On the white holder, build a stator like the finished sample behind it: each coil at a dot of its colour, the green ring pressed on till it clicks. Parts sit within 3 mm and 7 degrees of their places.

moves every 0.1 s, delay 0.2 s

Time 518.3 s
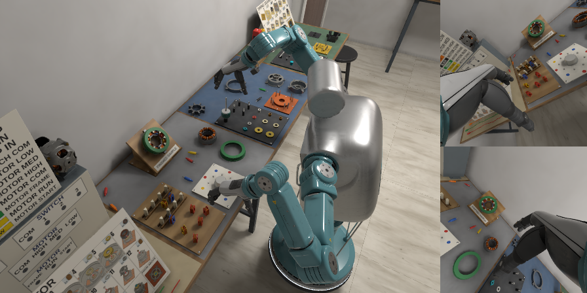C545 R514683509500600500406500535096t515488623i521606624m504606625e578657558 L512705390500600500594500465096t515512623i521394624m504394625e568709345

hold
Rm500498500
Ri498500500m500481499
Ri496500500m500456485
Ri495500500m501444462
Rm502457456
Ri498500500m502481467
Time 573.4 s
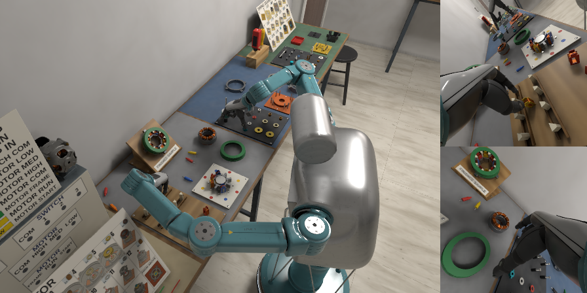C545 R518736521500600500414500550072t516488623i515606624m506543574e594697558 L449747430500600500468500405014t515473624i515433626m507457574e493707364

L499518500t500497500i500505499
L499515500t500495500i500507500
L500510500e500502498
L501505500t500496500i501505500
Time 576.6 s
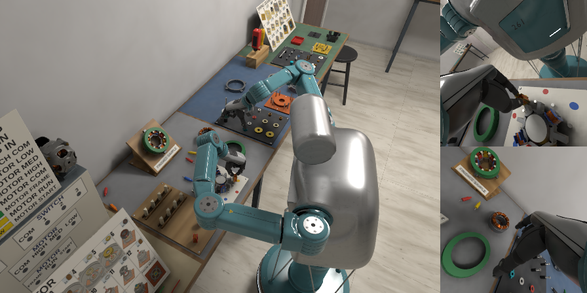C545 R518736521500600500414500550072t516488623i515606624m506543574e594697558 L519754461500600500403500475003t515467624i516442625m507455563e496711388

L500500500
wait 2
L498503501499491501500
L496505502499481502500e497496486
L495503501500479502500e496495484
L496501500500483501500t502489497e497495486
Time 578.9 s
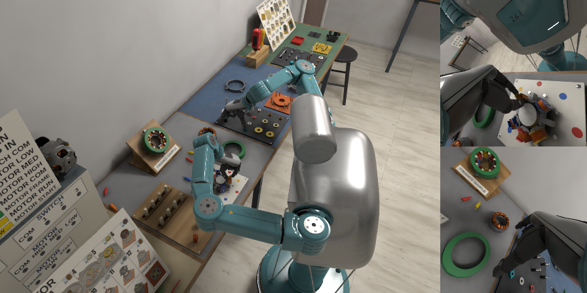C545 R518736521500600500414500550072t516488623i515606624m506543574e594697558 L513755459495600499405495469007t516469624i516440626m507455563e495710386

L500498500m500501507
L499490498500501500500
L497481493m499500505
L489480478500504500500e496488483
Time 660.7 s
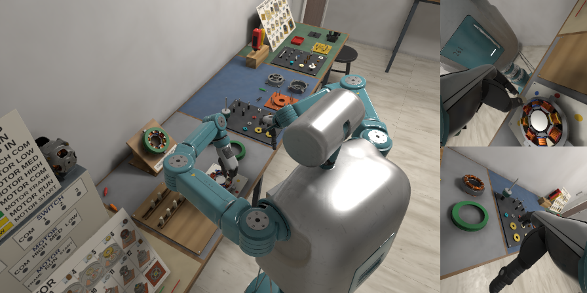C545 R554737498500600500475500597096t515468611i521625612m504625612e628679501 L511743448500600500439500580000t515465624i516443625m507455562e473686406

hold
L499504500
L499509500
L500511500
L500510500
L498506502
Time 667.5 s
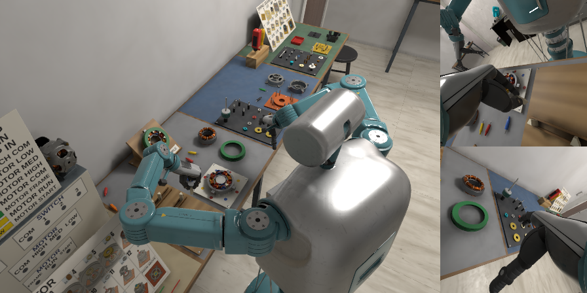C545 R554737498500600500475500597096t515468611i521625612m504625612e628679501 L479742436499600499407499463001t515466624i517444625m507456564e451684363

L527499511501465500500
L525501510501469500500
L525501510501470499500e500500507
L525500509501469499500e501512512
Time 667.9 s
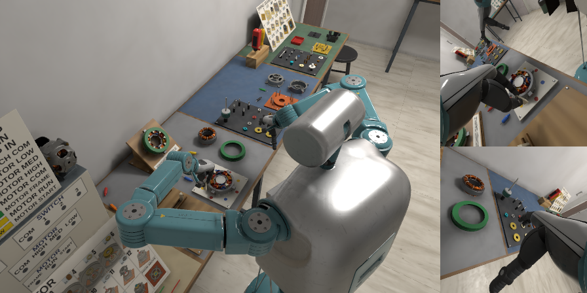C545 R554737498500600500475500597096t515468611i521625612m504625612e628679501 L491742441499600499441498419001t515466624i517444625m507455564e451679358

L522499509501471500500e502515517
L515500508501478500500e503509518
L509501506501487499500e502506512
L504501502501494499500
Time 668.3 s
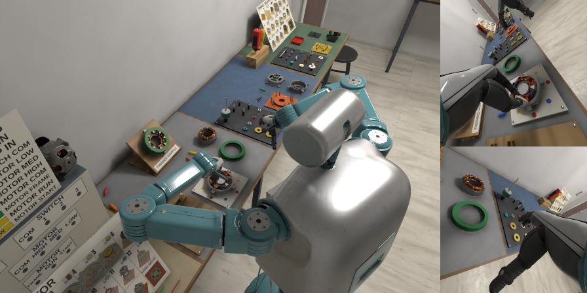C545 R554736498500600500475500597096t515468611i521625612m504625612e628679501 L501743445500600500479499402001t515466624i517444625m507455564e451681364

L501501500
hold
hold
L500500500
hold
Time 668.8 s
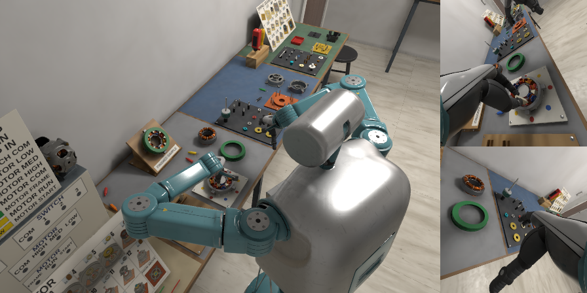C545 R554737498500600500475500597096t515468611i521625612m504625612e628679501 L503743446500600501487501401001t515466624i517444625m507455564e452683367

hold
L501505500500496501500t502489497m500500499
L502510500500492502500
L502511501500494501500
L501509501
L500507502
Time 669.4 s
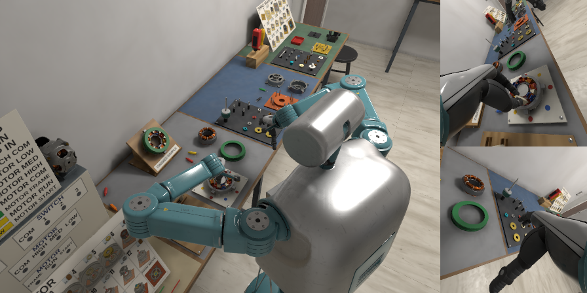C545 R554737498500600500475500597096t515468611i521625612m504625612e628679501 L503745446499600500493500400001t515465624i517444625m507455563e452685368

L500504504
L500504504
L500505502499500500500
L500509500
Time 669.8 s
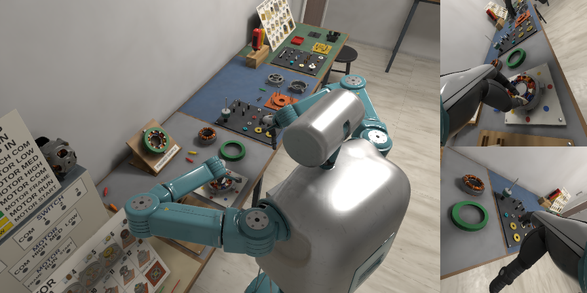C545 R554737498500600500475500597096t515468611i521625612m504625612e628679501 L503748447499600500494500400001t515465624i517444625m507455563e453687369

L500512500498500500500
L500513501498500500500
L500512501498500500500t502492497i501508497
L500509500498500501500t500497499i500503499
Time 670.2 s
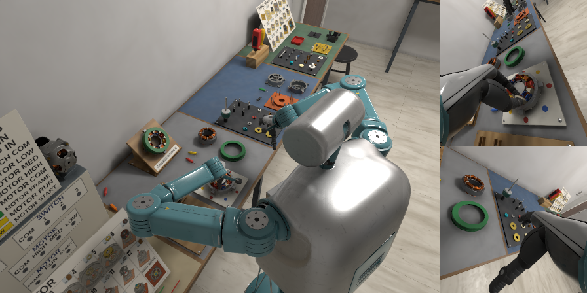C545 R554737498500600500475500597096t515468611i521625612m504625612e628679501 L503752447499600498494498400001t515465624i517444625m507455563e453689371

L500505500t500501500i500499500
L501502500499500500500t500501500i500499500
Lt500502500i500498500
L500500500t500502500i500498500
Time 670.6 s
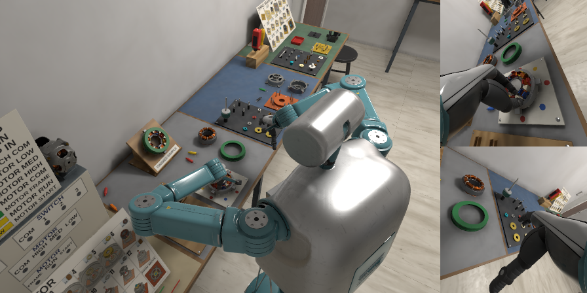C545 R554737498500600500475500597096t515468611i521625612m504625612e628679501 L503755448498600496494496400002t515466624i516443626m507455563e454690372

Lt500506500i499493500m500500502
Li499492500
Lt500503500m500501507
Lt500501500m500501504
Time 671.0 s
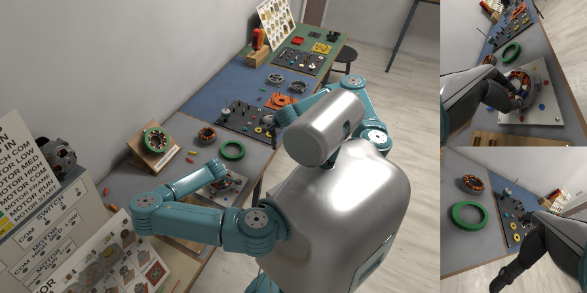C545 R554737498500600500475500597096t515468611i521625612m504625612e628679501 L503756447499600495494495400007t515469624i516440626m507455563e454690373

L499498500i499496500m500503505
L498491500500499500500i499496500m499501504
L495483497500497500500e498488496
L485480489501490500500i500499500e495487483
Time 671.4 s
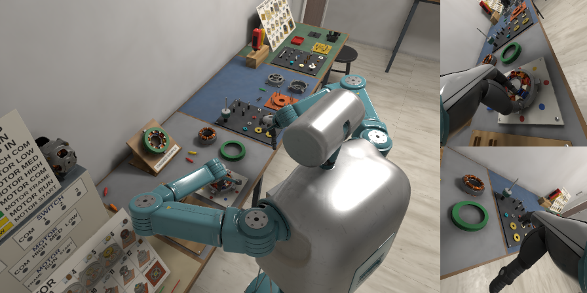C545 R554737498500600500475500597096t515468611i521625612m504625612e628679501 L503755447499600495494495400012t515473624i516435625m507457569e454690372

L472483480501482500500i500501500m500499502e493491469
L456491470501474500500e493496455
L446497462501468500500m500499502e496497448
L442500459501465500500
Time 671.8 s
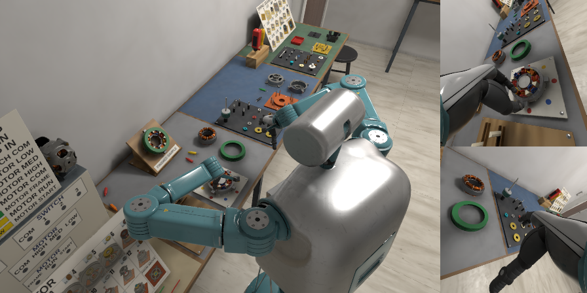C545 R554737498500600500475500597096t515468611i521625612m504625612e628679501 L497748443499600496509496400013t515473624i515432625m506457572e452686365

L441500459501464500500
L443501460501465501500
L447501462500468501500
L456500469500473501500
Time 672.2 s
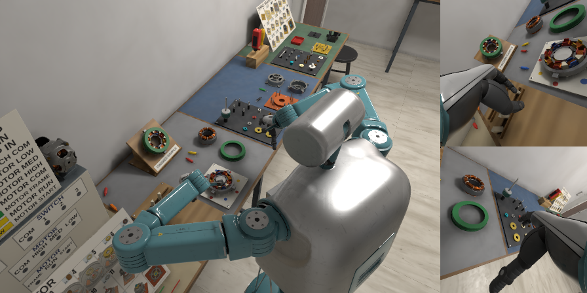C545 R554737498500600500475500597096t515468611i521625612m504625612e628679501 L473747426501600499555498417013t515473624i515433625m506457574e452685342

L465500476500478501500
L476500484500485501500
L486500490500491501500
L494500495
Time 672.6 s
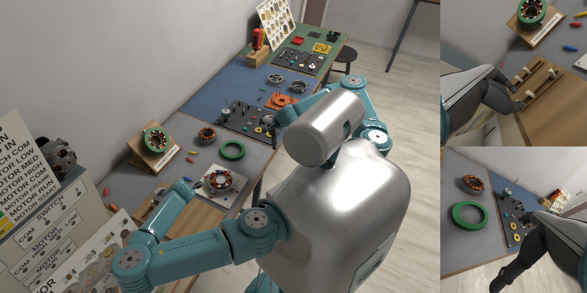C545 R554737498500600500475500597096t515468611i521625612m504625612e628679501 L453747413501600500584499446013t515473624i515433625m506457574e454685330

hold
hold
hold
hold
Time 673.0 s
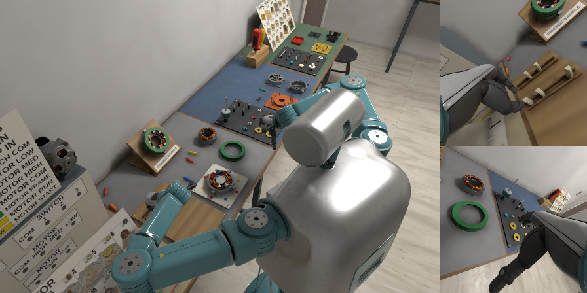C545 R554737498500600500475500597096t515468611i521625612m504625612e628679501 L450747410500600500588500453013t515473624i515433625m506457574e455684328

L500505500500503500500
L500510501500505500500
L500516501500504500500
L500519500500503500500t500498500i500502500
L500516500t500496500i500504500
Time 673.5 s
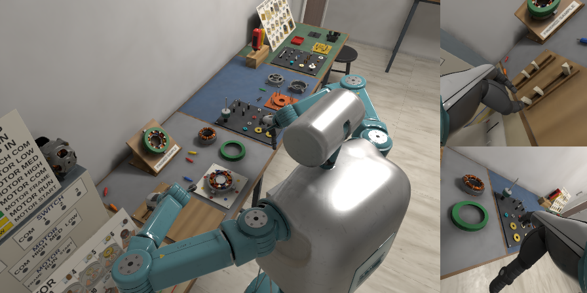C545 R554737498500600500475500597096t515468611i521625612m504625612e628679501 L450750410500600500586500449013t515473624i515433625m506457574e455685327

L500510500t500496500i500504500
L500505500t500496500i500504500
Lt500496500i500504500
Li500504500
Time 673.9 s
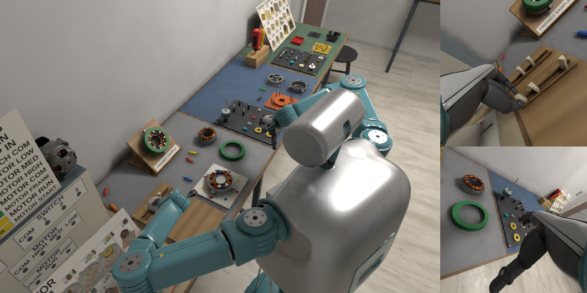C545 R554737498500600500475500597096t515468611i521625612m504625612e628679501 L450756410500600500585500447008t515469624i515437625m506456574e455687328

Lt500496500i501505500
Lt500496500i501505500
Lt500496500i501505500
Lt500497499i500503499
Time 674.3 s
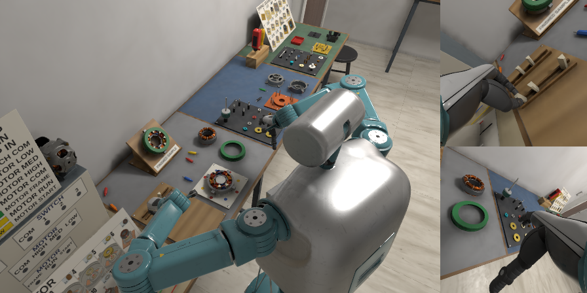C545 R554737498500600500475500597096t515468611i521625612m504625612e628679501 L450756410500600500585500447002t515466624i516441626m506456574e455687328

Lt501493497i501507497m500500497
L500499500t501489496i502511495e499496501
L500492500m500500497
L501482501t501489496m500500497
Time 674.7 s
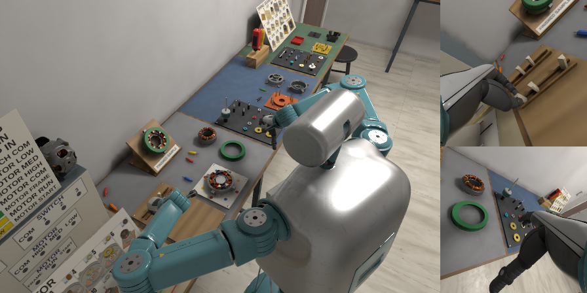C545 R554737498500600500475500597096t515468611i521625612m504625612e628679501 L450756410500600500585500447000t515465624i516443625m506456573e455687328

L504473503500499500500m500500497
L508469509500498500500m500500497
L519477522499495500500
L529488533499491500500t501489497m500500497
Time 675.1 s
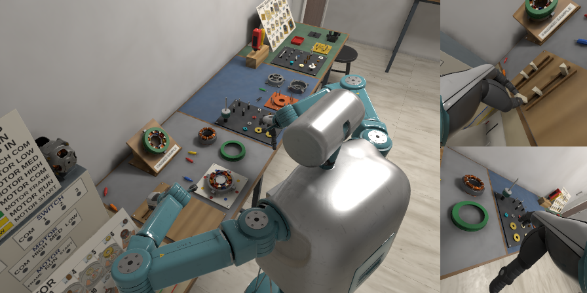C545 R554736498500600500475500597096t515468611i521625612m504625612e628679501 L451747411500600500586500448000t515464624i517443625m506456569e455684328

L537496543500489500500e490503574
L542499548500488500500e497504583
L544499550500488500500m500500497e507506586
L545501549500488500500e517508583
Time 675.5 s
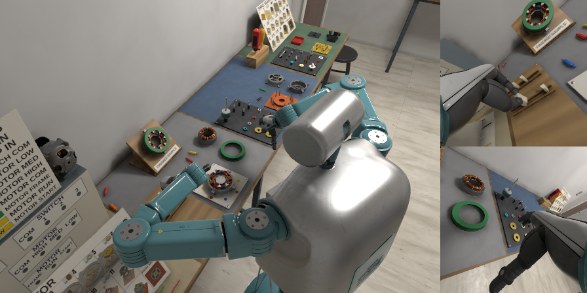C545 R554737498500600500475500597096t515468611i521625612m504625612e628679501 L464743426500600500592500460000t515464624i517443625m506456566e451684348

L544501548500488500500e525499578
L541500544500489500500t502489497m500499498e530484569
L534499537500491500500e530477555
L526499529500493500500e527480540
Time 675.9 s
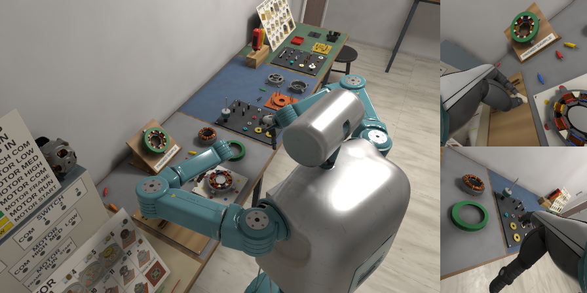C545 R554737498500600500475500597096t515468611i521625612m504625612e628679501 L482743447500600500597500477000t515464624i517443625m506456564e457686383

L517501519e519487525
L510501511501498500500e511492513
L504501504e505496506
hold
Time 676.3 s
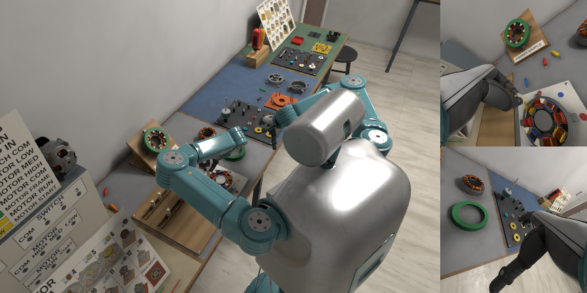C545 R554737498500600500475500597096t515468611i521625612m504625612e628679501 L492743458500600499599500486000t516464624i517443625m506455562e469678402

hold
L500500500500500499500
hold
hold
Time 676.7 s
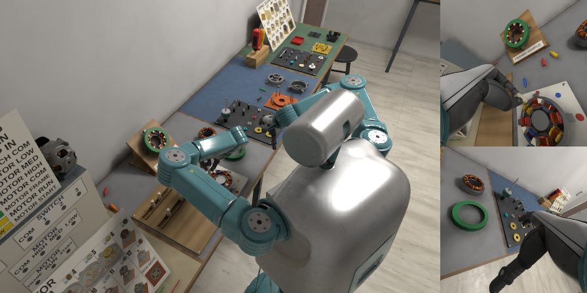C545 R554737498500600500475500597096t515468611i521625612m504625612e628679501 L493743458500600500599500487000t516464624i517443625m506455562e470677403

hold
L501505500500499501500
L502510500499498501500
L502511500499498500500
L501510500
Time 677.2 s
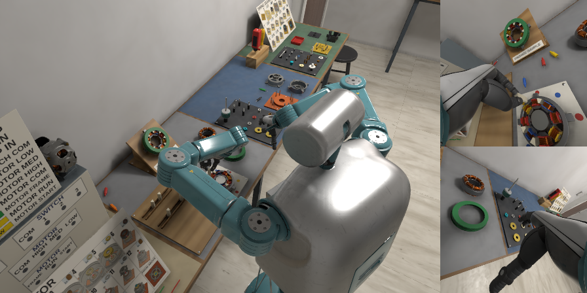C545 R554737498500600500475500597096t515468611i521625612m504625612e628679501 L493744458500600500599500487000t516464624i517443625m506455562e470678404

L502507500
L504503500
L504503499
L502505499
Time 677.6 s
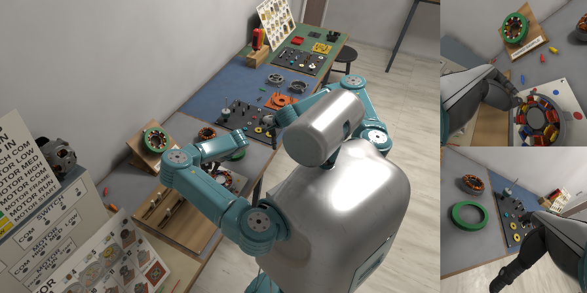C545 R554737498500600500475500597096t515468611i521625612m504625612e628679501 L494748458500600499599500489000t516464624i517443625m506455562e471680405

L501509500500500501500
L501513500500500502500
L501514500500500502500
L500512500501500502500t502492498i501508498
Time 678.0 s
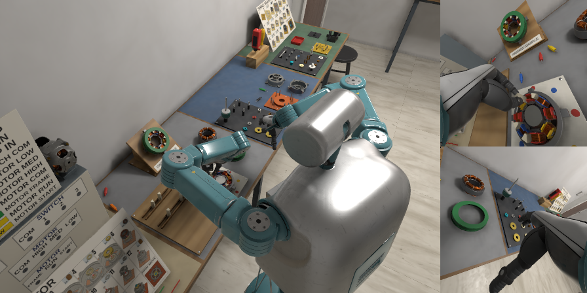C545 R554737498500600500475500597096t515468611i521625612m504625612e628679501 L495750458500600499599500489000t516464624i517443625m506455562e472682406

L500508500501500502500t500497499i500503499
L500505500t500501500i500499500
L500502500500500501500
Lt500502500i500498500
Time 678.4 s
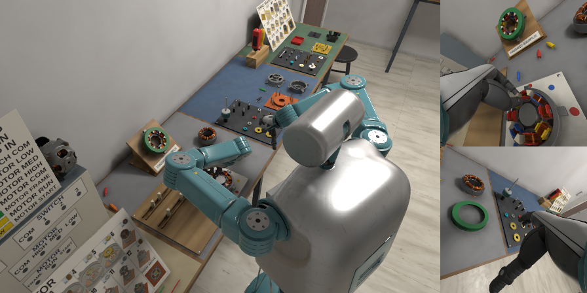C545 R554737498500600500475500597096t515468611i521625612m504625612e628679501 L495755458497600500599503489001t516464624i517442625m506455562e473685407

Lt500502500i500498500
Lt500507500i500494500m500500502
Li499494500
Lm500501507
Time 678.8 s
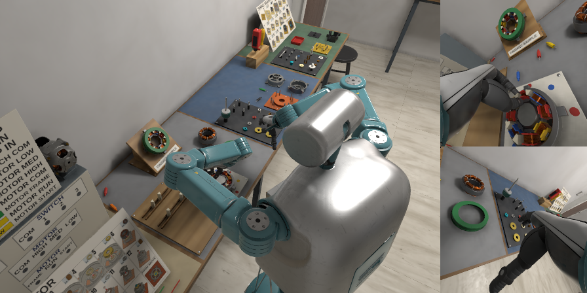C545 R554737498500600500475500597096t515468611i521625612m504625612e628679501 L495756458496600500599504489004t516467624i517440625m506455562e473685407

Lt499506500m500503506
L500499500t499506501m500501507
L499490499t499506501m500499504
L495481497500502500500t499506501m500499504e494485494
